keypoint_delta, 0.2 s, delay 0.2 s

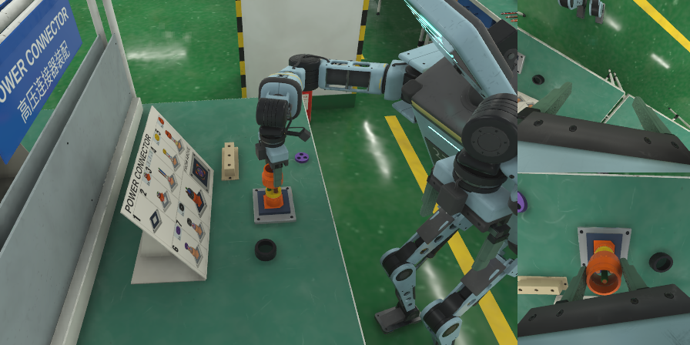R 15 775 865, 0 100 0, 30 0 -95, 57. L 293 524 432, 0 100 0, 38 0 -92, 110. Base. Camera 898, -2 66 75, 100 3 0

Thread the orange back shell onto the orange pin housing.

R499537502468499468532499531 L500500500 B500500500
